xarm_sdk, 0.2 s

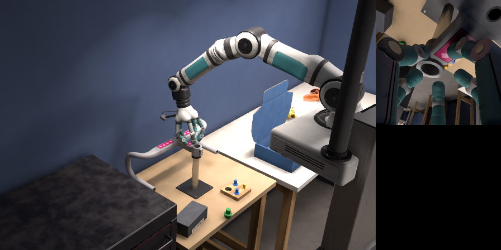R 633 119 239, -33 -4 -94, -17 -98 10, 44, tips 0 -30 147, 29 -10 148, 18 24 146, -17 24 147, -28 -9 146. Base. Camera -636 1321 1251, 65 -60 -47, -66 -75 4
arm.set_servo_cartesian([633.3, 118.6, 239.3, 173.7, 18.6, -12.1])
arm.set_gripper_position(235)
arm.move_thumb(0.0, -30.0, 146.8)
arm.move_index(29.4, -9.8, 147.5)
arm.move_middle(17.6, 24.1, 146.4)
arm.move_ring(-17.4, 24.3, 146.7)
arm.move_little(-28.3, -8.9, 146.4)
base.move(0.0, 0.0, 0.0)

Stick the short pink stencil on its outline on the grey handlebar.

arm.set_servo_cartesian([633.0, 118.5, 254.0, 173.5, 18.9, -12.1])
arm.move_thumb(0.0, -29.8, 146.8)
arm.move_index(48.5, -15.9, 152.2)
arm.move_middle(17.4, 24.0, 146.4)
arm.move_ring(-17.4, 24.6, 146.7)
arm.move_little(-28.4, -8.9, 146.4)
base.move(0.1, 0.0, 0.0)
